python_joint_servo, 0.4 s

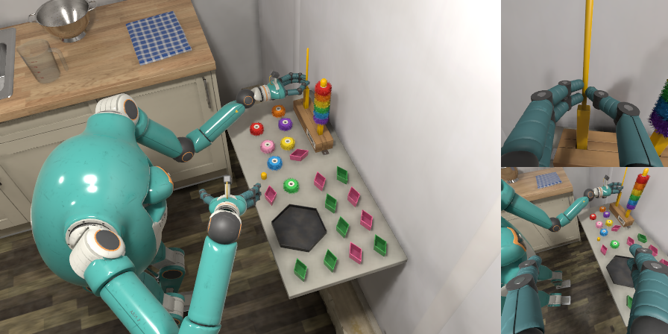R joints 62 66 -14 125 115 -71 74, 367 -80 360, 3 81 -58, 100 -5 -2, 126, tips 0 -75 146, 12 74 147, -12 74 147. L joints 35 14 37 88 -149 27 -119, 654 520 183, 96 27 -1, 27 -96 0, 1, tips 0 10 145, 12 -9 146, -12 -9 146. Torso joints 462. Base. Camera 439 -786 1349, -1 62 -78, 100 -7 -7
right.servo_j([1.074, 1.148, -0.251, 2.187, 2.013, -1.235, 1.298])
right.gripper.move(0.126)
right.move_thumb(0.000, -0.075, 0.146)
right.move_index(0.012, 0.074, 0.147)
right.move_middle(-0.012, 0.074, 0.147)
left.servo_j([0.617, 0.244, 0.650, 1.531, -2.608, 0.467, -2.085])
left.gripper.move(0.001)
left.move_thumb(0.000, 0.010, 0.145)
left.move_index(0.012, -0.009, 0.146)
left.move_middle(-0.012, -0.009, 0.146)
torso.move(0.462)
base.move(0.000, 0.000, 0.000)

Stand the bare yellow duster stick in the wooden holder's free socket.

right.servo_j([1.074, 1.148, -0.251, 2.187, 2.013, -1.236, 1.297])
left.servo_j([0.581, 0.261, 0.608, 1.470, -2.548, 0.380, -2.111])
left.gripper.move(0.000)
left.move_thumb(0.000, 0.006, 0.143)
left.move_index(0.012, -0.005, 0.144)
left.move_middle(-0.012, -0.005, 0.144)
